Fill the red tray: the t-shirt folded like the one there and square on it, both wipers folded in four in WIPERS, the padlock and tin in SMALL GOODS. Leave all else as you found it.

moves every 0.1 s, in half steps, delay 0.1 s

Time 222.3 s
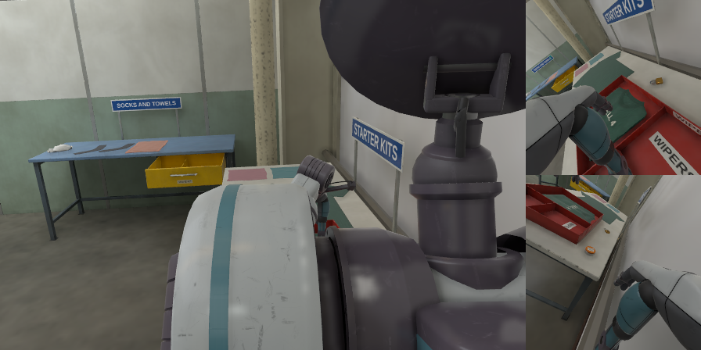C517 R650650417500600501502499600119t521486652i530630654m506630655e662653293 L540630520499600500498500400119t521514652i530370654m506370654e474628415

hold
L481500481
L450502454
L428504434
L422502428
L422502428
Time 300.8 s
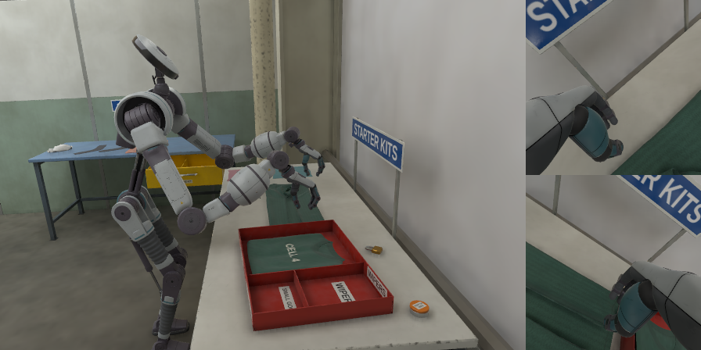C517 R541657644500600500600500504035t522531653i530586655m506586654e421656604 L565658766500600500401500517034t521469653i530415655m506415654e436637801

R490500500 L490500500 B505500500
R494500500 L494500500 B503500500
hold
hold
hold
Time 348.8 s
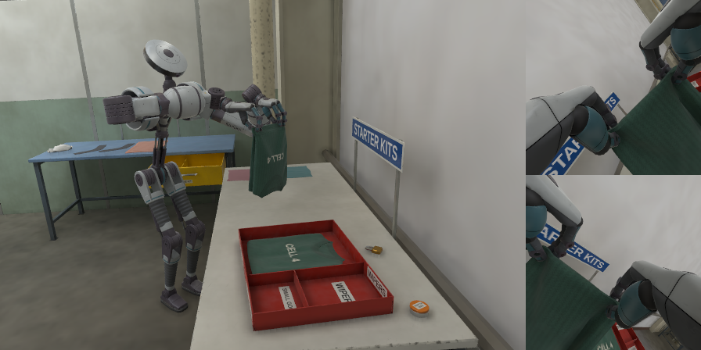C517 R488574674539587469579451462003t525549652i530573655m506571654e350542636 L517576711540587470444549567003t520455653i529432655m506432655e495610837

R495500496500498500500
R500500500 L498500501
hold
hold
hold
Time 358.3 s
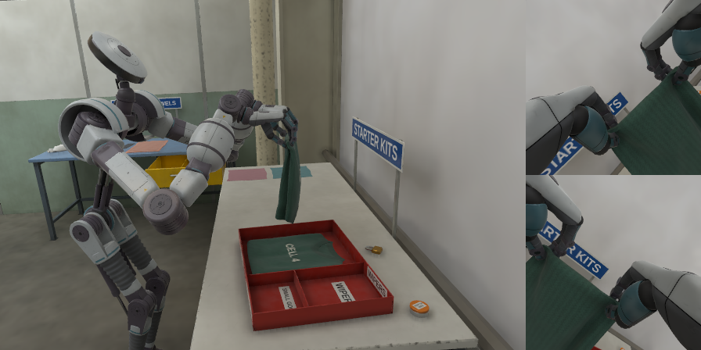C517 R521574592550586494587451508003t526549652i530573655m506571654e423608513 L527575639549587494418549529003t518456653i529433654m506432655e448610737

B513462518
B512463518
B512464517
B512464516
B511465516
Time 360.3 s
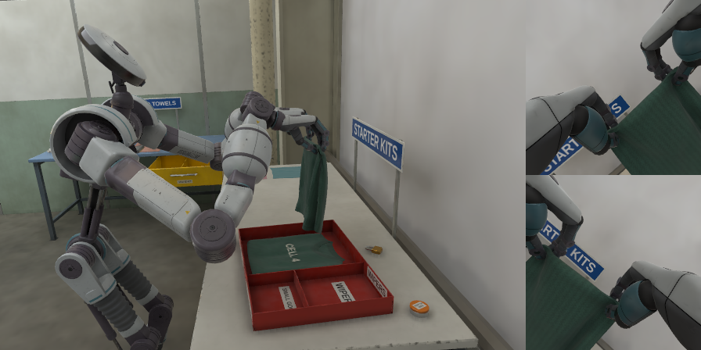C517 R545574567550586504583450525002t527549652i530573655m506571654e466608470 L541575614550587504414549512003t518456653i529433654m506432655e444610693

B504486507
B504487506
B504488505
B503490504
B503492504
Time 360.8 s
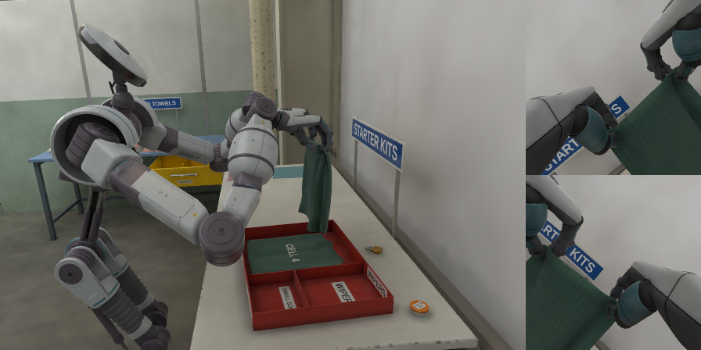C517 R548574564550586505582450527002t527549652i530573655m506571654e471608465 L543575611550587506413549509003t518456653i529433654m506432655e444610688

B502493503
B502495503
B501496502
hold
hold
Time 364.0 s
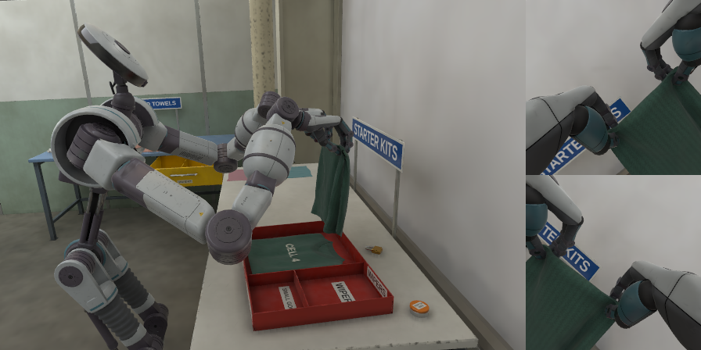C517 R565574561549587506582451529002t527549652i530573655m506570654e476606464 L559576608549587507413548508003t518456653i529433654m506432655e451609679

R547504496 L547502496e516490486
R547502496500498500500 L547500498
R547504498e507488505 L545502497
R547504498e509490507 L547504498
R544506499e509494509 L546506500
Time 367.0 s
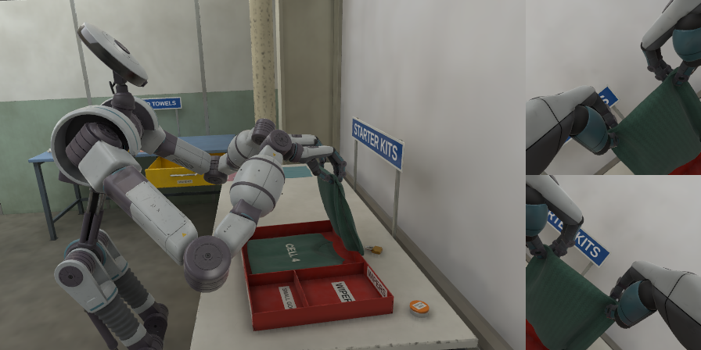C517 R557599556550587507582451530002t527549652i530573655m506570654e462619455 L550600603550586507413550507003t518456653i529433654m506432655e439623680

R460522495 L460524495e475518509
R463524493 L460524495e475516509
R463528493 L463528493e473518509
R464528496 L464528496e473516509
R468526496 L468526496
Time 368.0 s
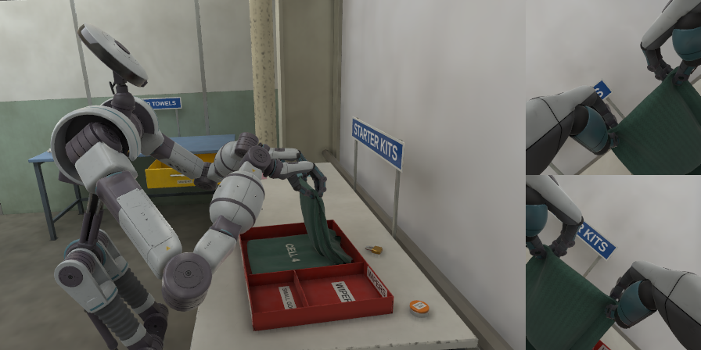C517 R541611554549587507582451530002t527549652i530573655m506570654e450627447 L534612601550586507413549507003t518456653i529433654m506432655e427632684

hold
L500500500
hold
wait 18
R494502499 L494502499
R486504498 L486504498
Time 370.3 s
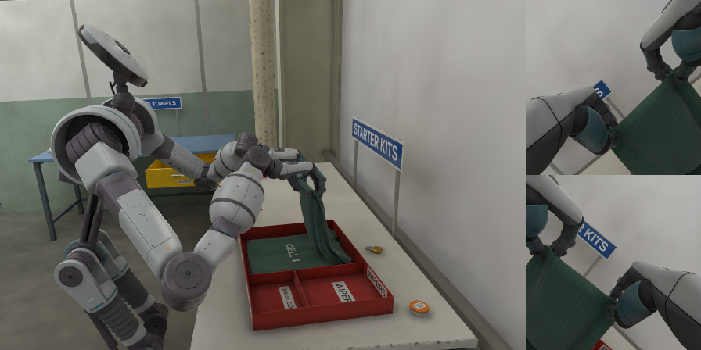C517 R540611554549587507582451530002t527549652i530573655m506570654e449627447 L534613601550586507413549507003t518456653i529433654m506432655e427632684

R478506495 L478508497
R472508495 L472510499
R464514496 L464516498
R460518495 L460518495e475510509
R461520493 L458520495e475510509
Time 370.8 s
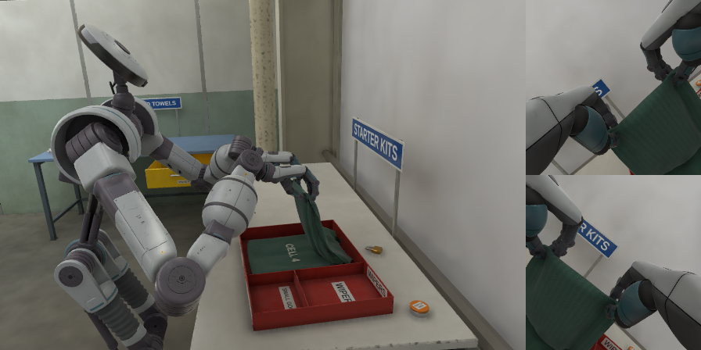C517 R533614553549587507582451530002t527549652i530573655m506570654e446629445 L527616600550586507413549507003t518456653i529433654m506432655e422634685

R461522493 L460522495e473512509
R462526495 L463526493498500502500e471514506
R462526495 L464526496
R464528496 L464528496
R466532496e470506482 L464532496
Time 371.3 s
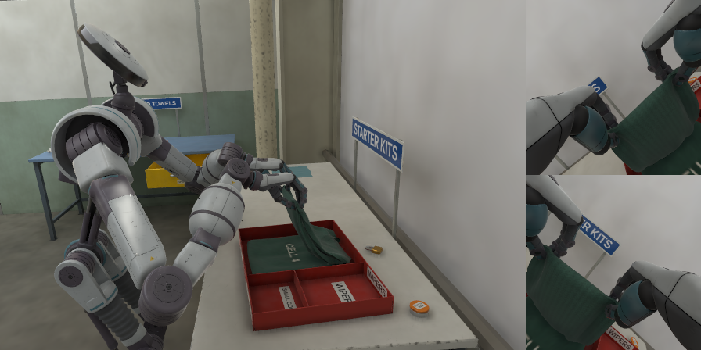C517 R523621551549587507582451530002t527549652i530573655m506570654e438631440 L517622598550587506413549507003t518456653i529433654m506432655e415637687

R468530496e470506482 L466530496
R468532494e470508484 L468530496
R468534494e467510486 L468534496
R468534494e467510486 L470534496
R470532496e467508488 L470532496
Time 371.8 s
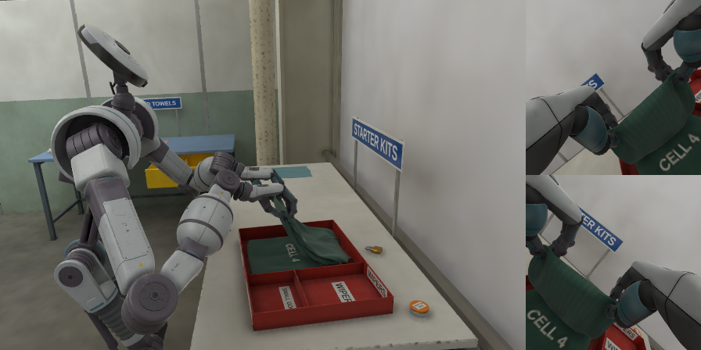C517 R514629550549587507582451530002t527549652i530573655m506570654e429634436 L508630597549587506413549507003t518456653i529433654m506432655e406641688

R468534496e465508488 L468534496
R468532496e467506488 L468534496
R468536496e467506488 L470536496
R470536494e467506488 L470536496
R472534495e469506490 L470534496
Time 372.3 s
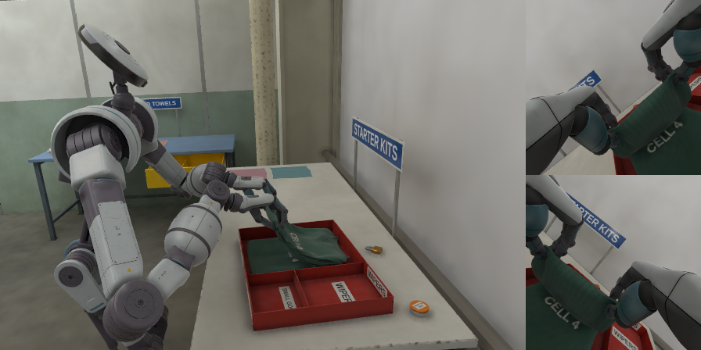C517 R506638549549587507582451530002t527549652i530573655m506570654e420636433 L500640596550587506413549507003t517456653i529433654m506432655e396644689

R472536497498500502500e471504490 L470534496500500502500
R472534497e473504493 L472534497500500504500
R472534497500500504500e473502491 L472534497500500504500
R470538496499500506500e473504491 L472538497499500506500
R472534495500500504500e475502491 L474534497
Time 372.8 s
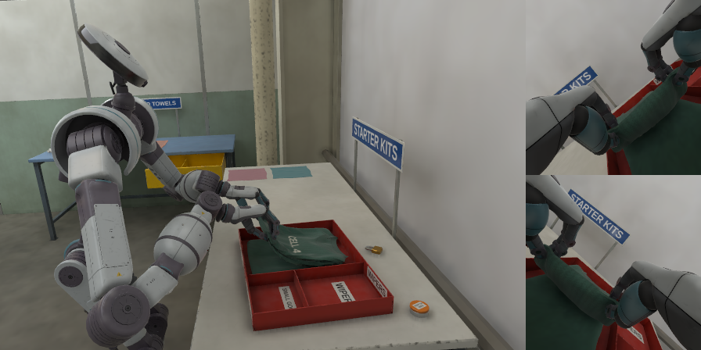C517 R499648548547588506583453530002t527549652i530573655m506570654e412637430 L492649595547588506412547507003t518456653i529433654m506432655e388646690

R474536495500500504500e475502491 L474536497500500504500
R478532497500500504500e479502493 L476532497500500504500
R480526498500500504500 L480526498500500504500
R484522498500500504500 L486522498500500504500
R490516499 L490516499
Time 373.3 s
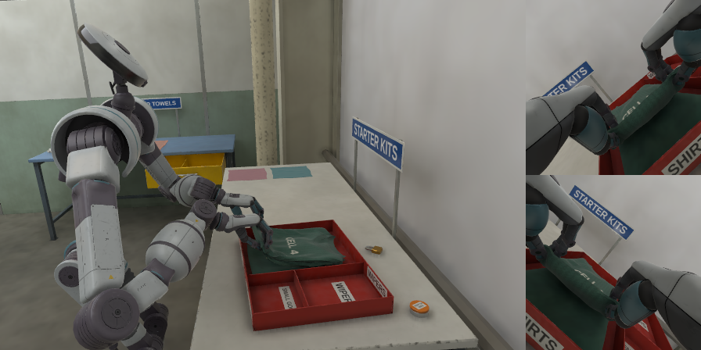C517 R492656547544590506585456530002t527549652i530573655m506570654e406638429 L486657594544589506410544506003t518456653i529433654m506432655e381647690

hold
hold
R500500498
hold
hold
L498500500
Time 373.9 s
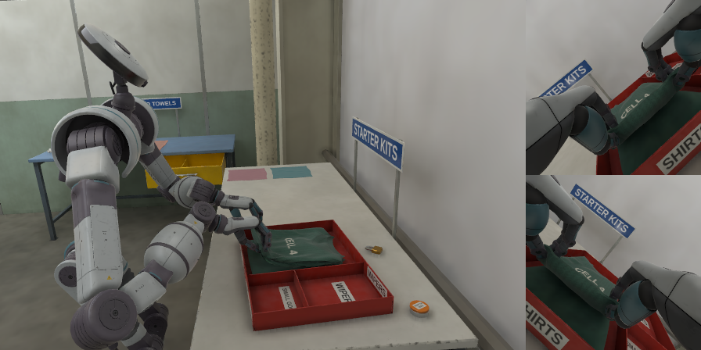C517 R491657547544590506585457530002t527549652i530573655m506570654e405638428 L485659594544590506410543506003t518456653i529433654m506432655e380647690

hold
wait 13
R498500500500500502500 L498502502500500502500
R496502500 L494502501
R494506499500500504500 L492504499500500504500
R490508499500500504500 L490508499499500506500
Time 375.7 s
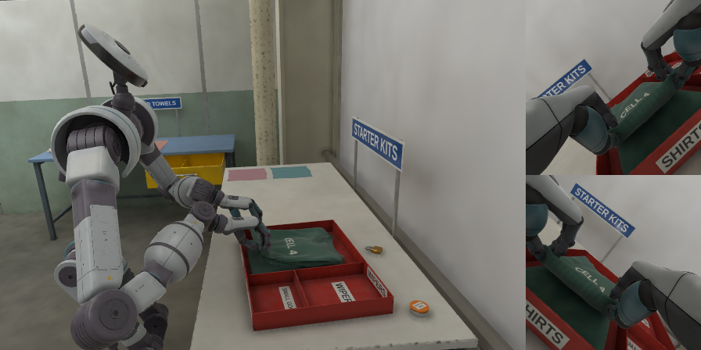C517 R491658547543590506585457530002t527549652i530573655m506570654e405638428 L485659594543590506410543506003t518456653i529433654m506432655e380647690

R490508499499500506500 L488510499499500506500
R488510499499500508500 L486510498499500508500e502496502
R488510499499500510500 L486510498499500510500e506496503
R488510499499500512500 L488510501499500512500
R490510499499500512500 L488510499499500512500
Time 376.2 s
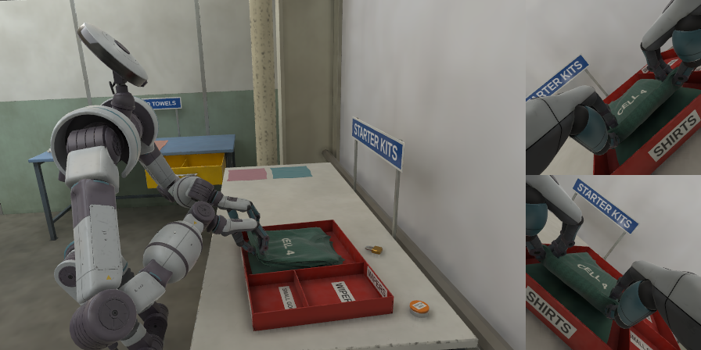C517 R488660547538593505588463530002t527549652i530573655m506570654e405638428 L481662593537593505407537506003t518456653i529433654m506432655e380647690

R494506499499500512500t498523491 L490506499499500512500
R496504500499500512500 L492504499499500512500
R496504500499500510500 L496502500499500510500
R496504500499500508500i499481493m501492497 L496502501499500508500
Rt498523490 L496502501
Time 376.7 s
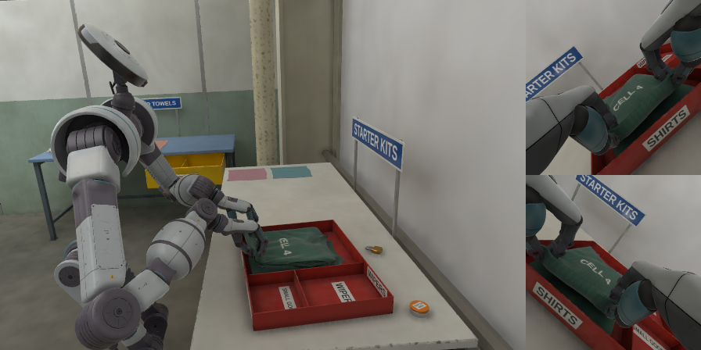C517 R486662547528596504591472531002t527549652i530573655m506570654e407638429 L479663593528596504404528506003t518456653i529433654m506432655e382647690

R500500498500500502500 L498502500500500502500
R500500498
hold
hold
R502498500t498521491i501482493m500493497 L500498500t506473490i500515494m500510495
R504498500t496508496i501492496m500500498 L502498500t505486495i500504497m500501497
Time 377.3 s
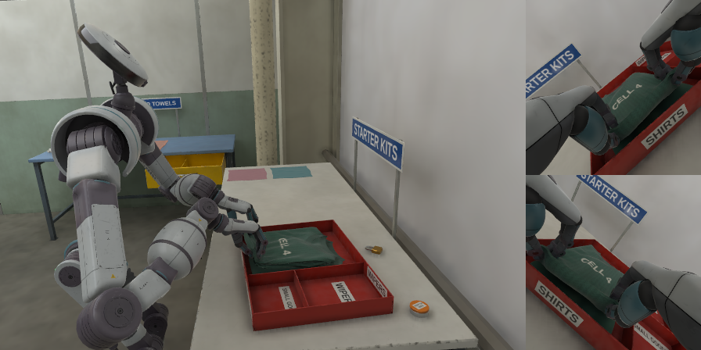C517 R486663546526597503592474531002t527549652i529573655m506570654e408638429 L478664593526597504404526505003t518456653i529433654m506432655e382647690

R504498500t495492500i501503499m500508500 L504498502t504502499i500491500m500491499
R504498500t495486501i500508500m500511501 L504498502t503509500i500486500m500487499
R504496500t495485502i500509501m500510501 L504496500t502512501i500487501m500488500
R504498500t497489501 L504496500t501511501i500491501
R504498500t499496500i500502500m500502500 L506496501t500504501i500497501m500498501
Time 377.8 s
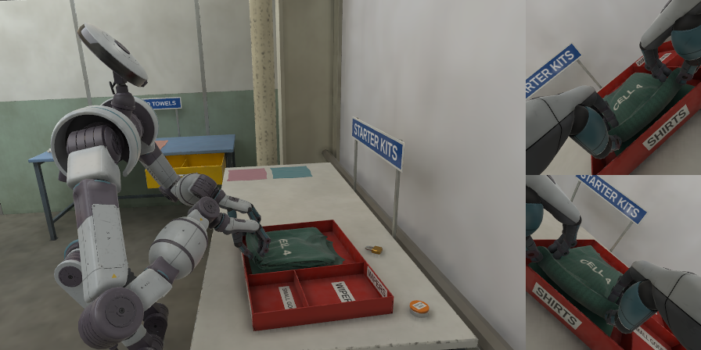C517 R487662547526597503592474531022t522537653i530580654m506580654e409638429 L479663593526597504403526505022t521463653i530421654m505420654e383647690

R504498500t500501500 L506498501t500499500i500501500
R504498500i500499500m500499500 L504498500t500498500
R504498500t500501500e510494497 L504496500m500501500
R502492500e512492498 L502490500
R502484500e510494499 L502484500
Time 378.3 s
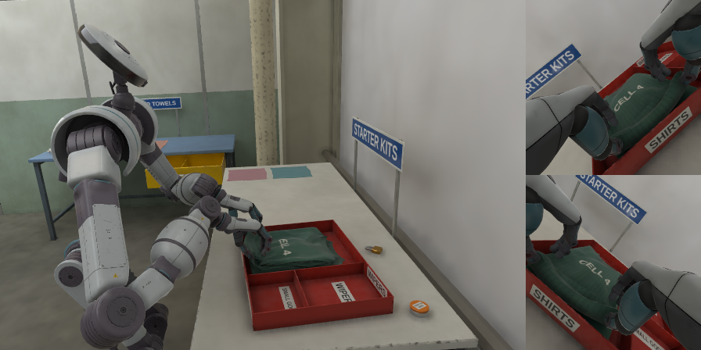C517 R488661547526597503592474531027t521535653i530581655m506581654e410637430 L480663594526597504403526505027t521466653i529419655m506418655e384647690

R502472500e512496501 L502474500
R504464500 L502466500
R506464501 L506464501
R508464501 L508464501e528494499
R512466501 L514466502
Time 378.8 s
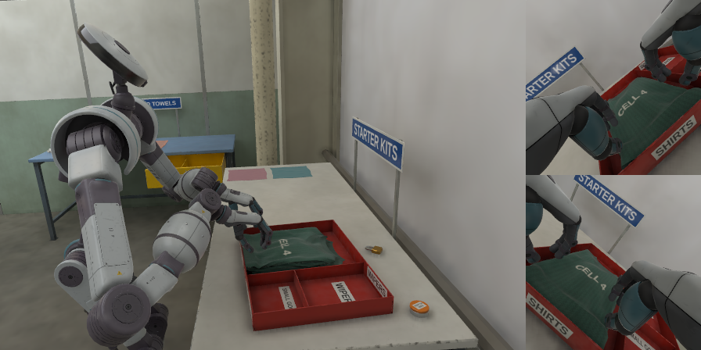C517 R489654547526596503592474531027t521534653i530581655m506581654e414636430 L481656594526597503404526505027t521466653i529419655m506418655e387647689

R518466502 L518468502
R522468503 L522470503
R524472505 L522472503
R522480505 L520478502
R516486502 L516486502
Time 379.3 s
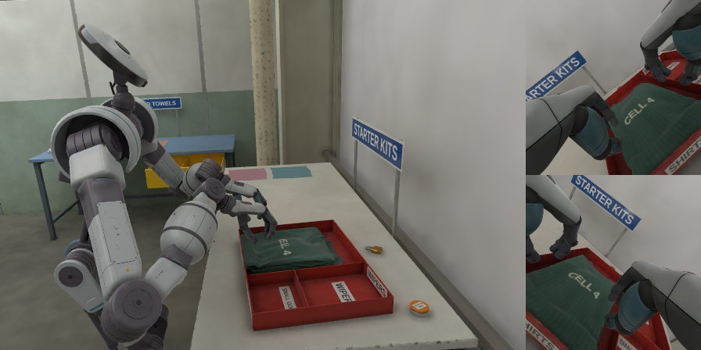C517 R493646547526597503592474531027t521534653i530581655m506581654e420635432 L486647594526597504403526505027t521466653i529419655m506418655e395645688

R508492501 L510492503
R502496500
L498500500
hold
hold
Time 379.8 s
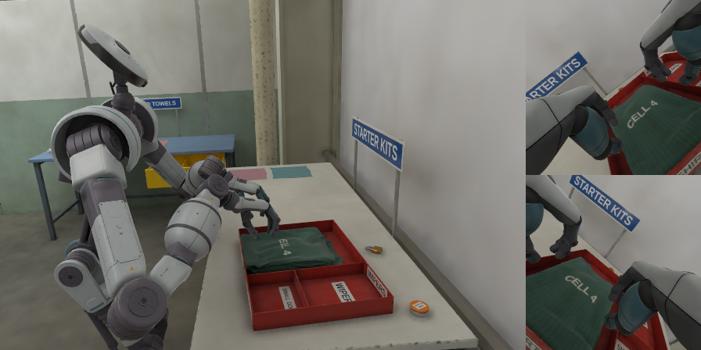C517 R495644548526597503592474531027t521534653i530581655m506581654e423635434 L488645595526597504403526505027t521466653i529419655m506418655e397645688

hold
R510500501500500502500 L512500501500500502500
R522500503500498504500 L524500503500500504500
R535502506499498506500 L538502503500502504500e526490499
R545504508499498506500 L546504504499502506500e531488498
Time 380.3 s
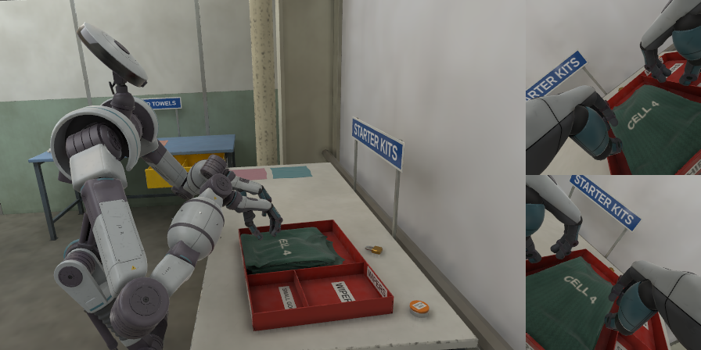C517 R498644548524597503592476531027t521534653i530581655m506581654e424635434 L491645595524597503403524505027t521466653i529419655m506418655e399645687

R549506508499498506500 L550504506499502506500e533490494
R549506508499498506500 L550506506499502506500e531492492
R547508508499498508500 L550508504499502506500e529492492
R547508508499498508500 L550508504499502508500
R545512510499498508500 L548514504499502508500
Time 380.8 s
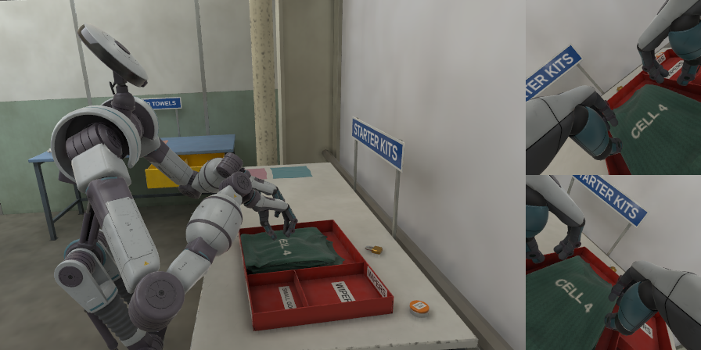C517 R511645550518598502593483533027t521534653i530581655m506581654e432634439 L504647596518598503402518507027t521466653i529419655m506418655e408642686

R545516510499498508500e528496518 L548516506497502508500
R545516508499498506500e528494516 L548516506497502508500
R543520507499498508500 L546518504499502508500
R541524507499498508500 L544524503499502508500
R542524505499498510500 L544526505499502508500
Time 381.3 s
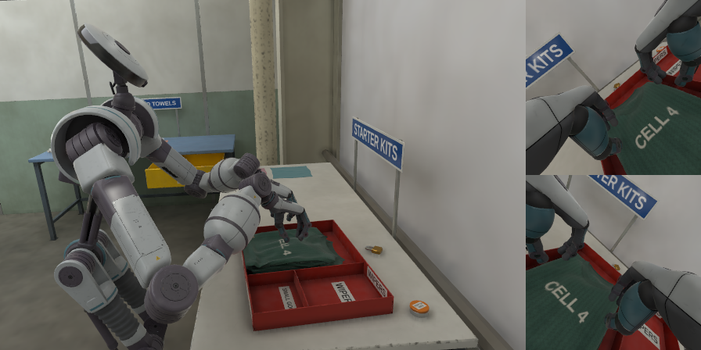C517 R522651553510600501593491535027t521534653i530581655m506581654e440633445 L516652597510600501401510509027t521466653i529419655m506418655e415641683

R540528505499498510500 L542530505499502508500
R537532507499498510500 L538532505499502510500
R530538506499498506500 L532538504499502508500
R524538503 L528540503e505500495
R516544502 L520544502
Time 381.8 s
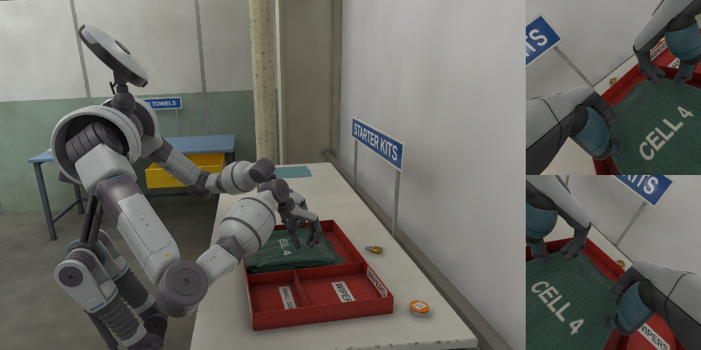C517 R532659554502600500593498537027t521534653i530581655m506581654e445634450 L526661598501600500401501511027t521466653i529419655m506418655e420640679

R514542502500500500500 L514542502
R508538501 L508538501
R506526501 L506528501
R502514498 L502514500
R500504500
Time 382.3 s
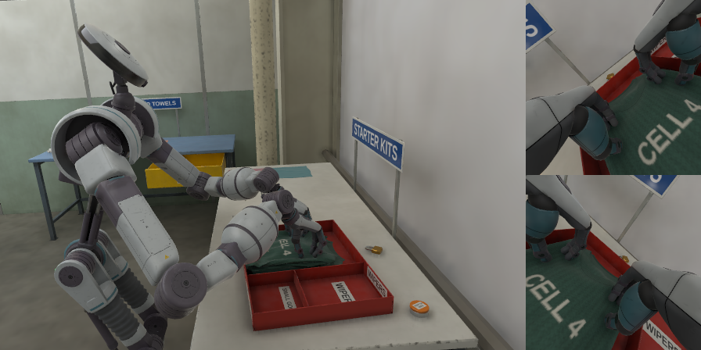C517 R535668554501600500593499537027t521534653i530581655m506581654e444636452 L529670599502600500401502511027t521466653i529419655m506418655e419642678

R500500500
hold
L500502500
hold
hold
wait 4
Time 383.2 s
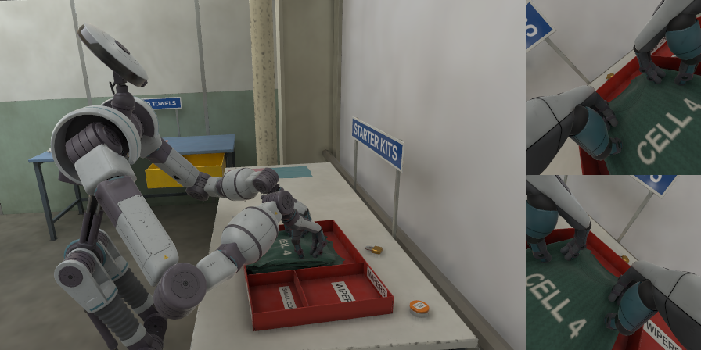C517 R535668554502600500593498537027t521534653i530581655m506581654e443637452 L528670599502600500401502511027t521466653i529419655m506418655e418642678

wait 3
Ri500501499
hold
hold
R500502500 L500502500
R500506500t500502500m500499500 L500506500
R504506500t501506499i500499500m500498499 L502506500
R508502501t501510498i500496500m500497499 L506502501
R510500501t501508498 L508500501
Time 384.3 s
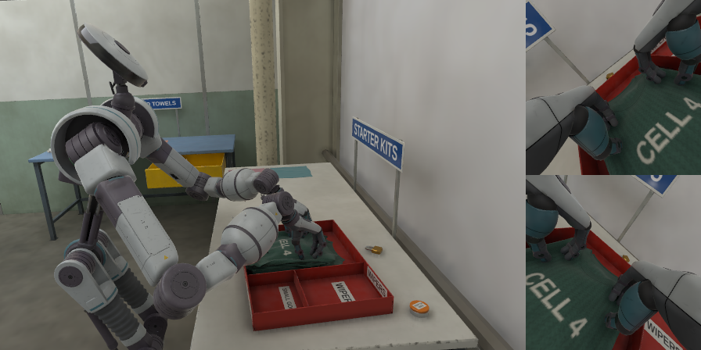C517 R535669554502600500593499537025t521536653i530581654m506580654e443637453 L529671599502600500401502511027t521466653i529419655m506418655e418642678

R510502501t500504499i500498500 L508502501
R510502501t500499500 L508502499
R510500499t499497501i500502501 L508500499t500499500
R508500499m500500501 L508500501
R508500501t500498501 L508502501m501500500
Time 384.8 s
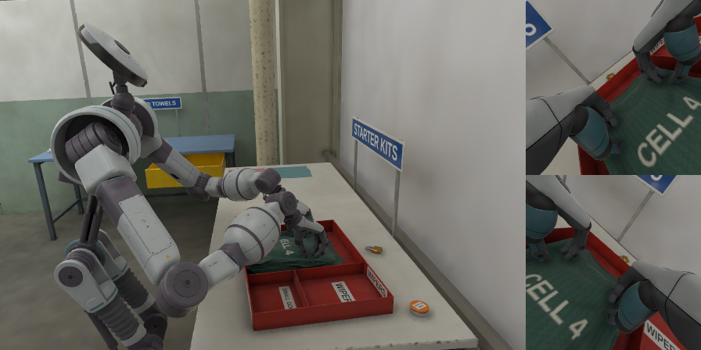C517 R537669555502600500593499537017t522541652i530578654m506578653e444637454 L531671599502600500401502511026t521466653i529419655m506419655e420642677

R510500501 L508502501
R510500501m500499500 L506502501
hold
L502500500
Lm499499500
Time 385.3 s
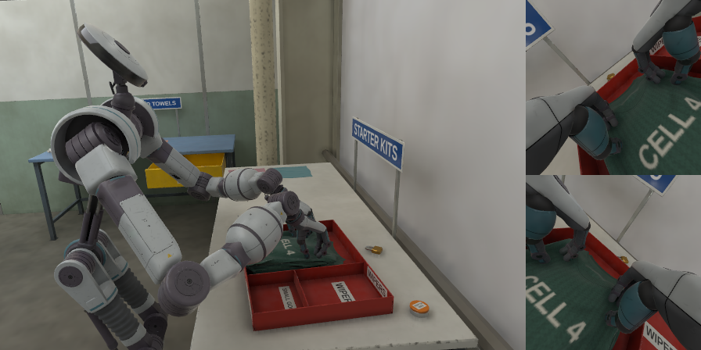C517 R539669555502600500593499537020t522539653i530579654m506578654e445637455 L532671599502600500401502511026t521465653i529419655m506419655e420642676

hold
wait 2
R502484498t499500500i500501500 L500484500t500501499i500498500m500498500
R502466498t499497500i500503500m500503500e513484494 L500462500t500505499i500495500m500494500
R502444500t500493500i500505500m500507500 L502436500m500495500
R498432500t500492500i500506500m500508500 L498424504t500504500e527474511
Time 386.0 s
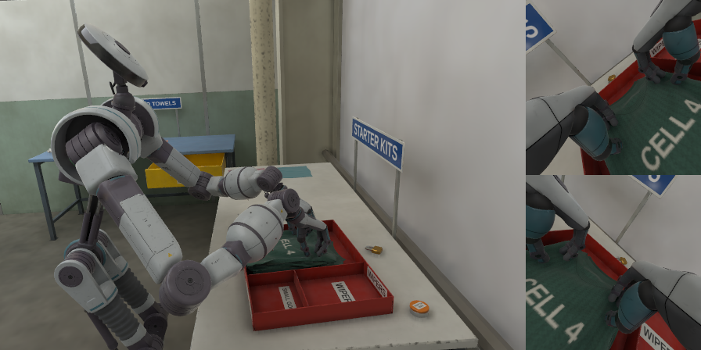C517 R539666554502600500593498537021t521538653i530580654m506578654e447635454 L532667599502600500401502511029t521466653i530417655m506416654e422641677

R492428487502504500500m500506500 L485424520500496502500e515474522
R483438472500508502500 L473436541500492502500e496478532
R473452454500510502500 L459452553500492502500e475482541
R469464442500508502500 L452466563500494502500e461482552
R464478435500506502500 L451476569500494502500
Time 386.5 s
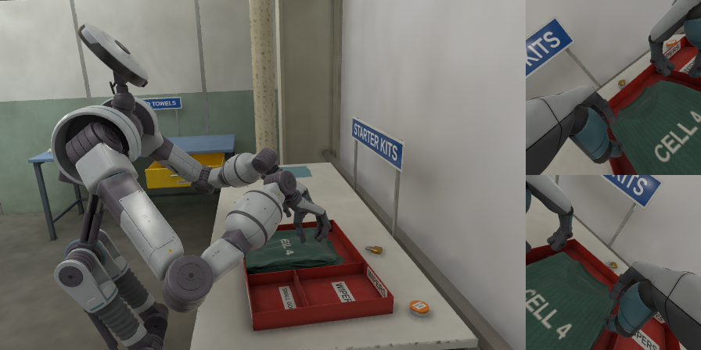C517 R536649549502600500595499532036t521530653i530586654m506586654e448630449 L527650606502600500400502506036t521470653i530414655m506413654e422635683

R464484433500506502500 L451484571500494502500
R464486431500506500500 L451488570500496502500
R464488431500506502500 L451488571500496502500
R464492431 L449492570502496502500
R464492431498504502500 L449494570502496502500
